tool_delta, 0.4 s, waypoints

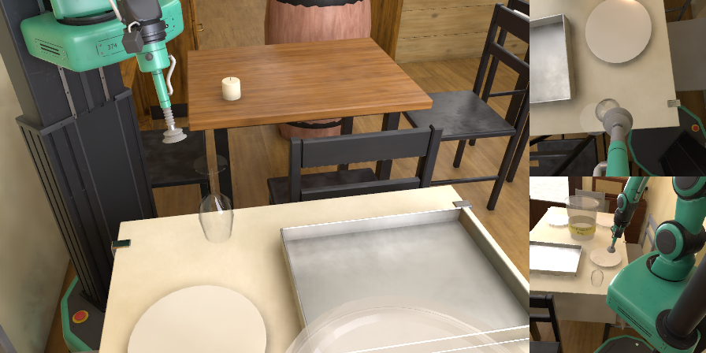R -174 429 712, 15 97 -20, -99 13 -11, 40. Camera 682, -1 59 81, 100 2 0

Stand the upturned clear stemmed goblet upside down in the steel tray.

R477456533513507509500
